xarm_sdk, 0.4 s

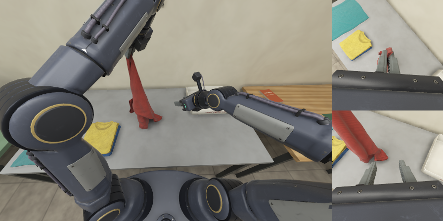R 430 -74 327, 61 43 -66, 57 -82 0, 50. L 496 146 520, 39 47 -79, 77 -64 0, 3. Base. Head 0 50. Camera 49 0 710, 64 0 -77, 0 -100 0
right.set_servo_cartesian([430.2, -74.2, 327.4, 179.7, -48.4, 35.3])
right.set_gripper_position(385)
left.set_servo_cartesian([495.9, 145.8, 519.7, -179.8, -37.8, 49.9])
left.set_gripper_position(26)
base.move(0.0, 0.0, 0.0)
head.move(0.1, 50.0)

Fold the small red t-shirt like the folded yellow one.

right.set_servo_cartesian([427.3, -79.2, 323.0, 180.2, -47.9, 35.4])
left.set_servo_cartesian([499.1, 148.0, 524.1, -186.0, -35.7, 57.1])
left.set_gripper_position(46)
head.move(0.1, 49.8)
